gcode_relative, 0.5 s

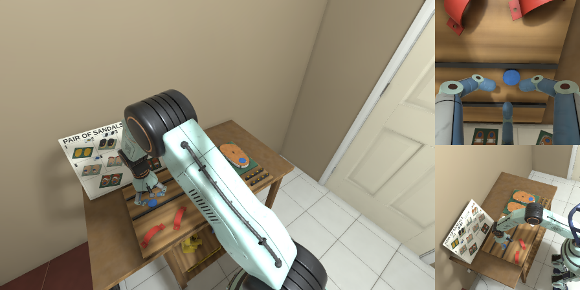R 521 -39 61, -2 -1 -100, 75 66 -2, 44, tips 0 -30 133, 26 14 132, -26 15 133. Base. Camera 24 143 737, 46 -61 -65, -80 -60 0

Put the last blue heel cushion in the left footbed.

G91 G1 X2.7 Y6.6 Z-9.2 A0.0 B-0.2 C-0.6 S43.3
